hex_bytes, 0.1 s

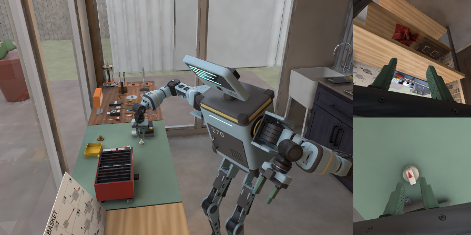R -257 974 1669, -1 100 0, -100 -1 -2, 28. L 332 752 820, -45 87 -23, 46 0 -89, 54. Base. Camera 1840, 0 45 90, 100 0 0

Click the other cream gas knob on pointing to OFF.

8077F5874803808782BF9800800800800800800817800800800
